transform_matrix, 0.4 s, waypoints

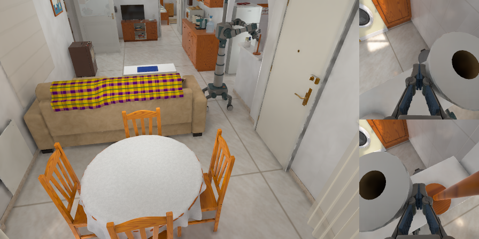R 575 -49 1174, 66 -24 -71, -34 -94 0, 0. L 618 64 1175, 65 -28 -71, -40 -92 -1, 0. Base. Camera -936 -3504 2190, 6 81 -58, 100 -7 0
right matrix: 0.670 -0.335 0.662 0.575 -0.235 -0.942 -0.239 -0.049 0.704 0.004 -0.710 1.174; gripper: 0.000
left matrix: 0.647 -0.402 0.648 0.618 -0.293 -0.916 -0.276 0.064 0.704 -0.011 -0.710 1.175; gripper: 0.000
base: 0.000 0.000 0.000

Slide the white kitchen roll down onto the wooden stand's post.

right matrix: 0.673 -0.322 0.666 0.576 -0.230 -0.947 -0.225 -0.042 0.703 -0.001 -0.711 1.198
left matrix: 0.642 -0.418 0.642 0.615 -0.300 -0.908 -0.291 0.055 0.705 -0.006 -0.709 1.199
